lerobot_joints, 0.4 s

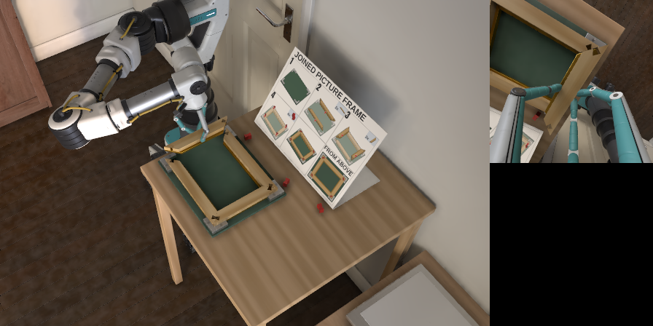R joints 90 57 -69 136 -83 102 77, 334 -164 934, 4 2 -100, -100 -1 -4, 27, tips 0 -28 199, 9 12 196, -10 12 196. Torso joints 268. Base. Camera 1371 -647 2322, -50 32 -81, 53 85 1
{"j1.pos": 90.4, "j2.pos": 57.4, "j3.pos": -69.3, "j4.pos": 135.8, "j5.pos": -83.3, "j6.pos": 102.0, "j7.pos": 77.4, "grip.pos": 15, "thumb_x.pos": 0.0, "thumb_y.pos": -27.9, "thumb_z.pos": 199.3, "index_x.pos": 9.3, "index_y.pos": 12.4, "index_z.pos": 196.2, "middle_x.pos": -9.8, "middle_y.pos": 12.4, "middle_z.pos": 196.0, "t1.pos": 267.9, "forward.pos": 0.0, "left.pos": 0.0, "turn_left.pos": 0.0}

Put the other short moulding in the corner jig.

{"j1.pos": 89.2, "j2.pos": 58.2, "j3.pos": -69.8, "j4.pos": 136.3, "j5.pos": -84.7, "j6.pos": 101.2, "j7.pos": 76.9, "grip.pos": 7, "thumb_x.pos": 0.0, "thumb_y.pos": -9.5, "thumb_z.pos": 194.6, "index_x.pos": 3.3, "index_y.pos": 0.6, "index_z.pos": 192.9, "middle_x.pos": -3.6, "middle_y.pos": 2.0, "middle_z.pos": 192.4, "t1.pos": 267.9, "forward.pos": 0.0, "left.pos": 0.0, "turn_left.pos": 0.0}
